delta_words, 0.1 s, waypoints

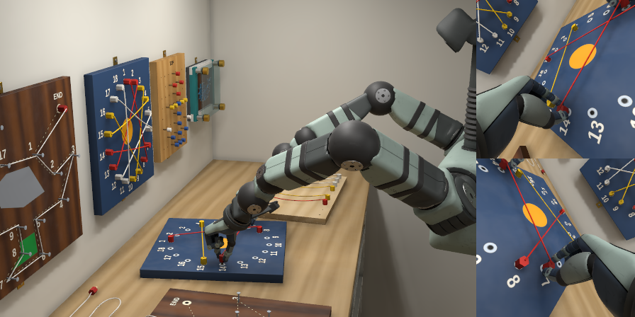R 21 621 1581, -5 100 -7, -98 -7 -21, 2, tips 12 29 104, 13 49 106, 6 38 52, -9 36 47. L -42 617 1355, 0 100 8, 81 5 -58, 2, tips 10 -28 104, 13 -48 106, 6 -38 53, -8 -36 47. Base. Camera 1482, 0 27 96, 100 1 0

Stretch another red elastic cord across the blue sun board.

R down 4 cw 10 close 2t501517494i503482492m500500500r500500500 L down 4 near 2 ccw 11 close 2t505482494i503518492r500501501 B500500500
